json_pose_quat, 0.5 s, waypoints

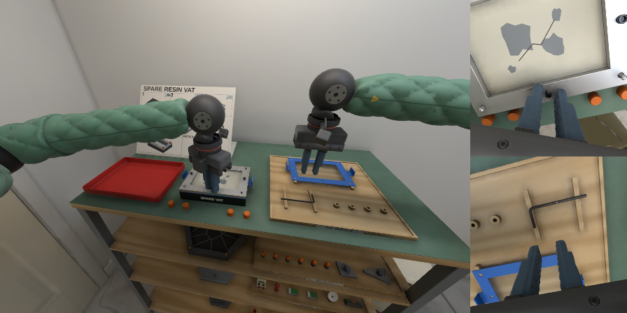R 512 -271 102, 0 0 -100, 29 96 0, 20. L 531 4 54, 0 0 -100, -70 -72 0, 16. Base. Camera 150 -14 379, 85 -11 -51, -13 -99 0
{"right": {"position": [0.512, -0.271, 0.102], "rotation": [0.000, -0.147, -0.989, 0.000], "gripper": 0.020}, "left": {"position": [0.531, 0.004, 0.054], "rotation": [0.000, -0.927, 0.375, -0.001], "gripper": 0.016}, "base": [0.000, 0.000, 0.000]}

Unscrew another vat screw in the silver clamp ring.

{"right": {"position": [0.512, -0.271, 0.103]}, "left": {"position": [0.531, 0.005, 0.054], "rotation": [0.000, -0.847, 0.532, 0.001], "gripper": 0.000}}
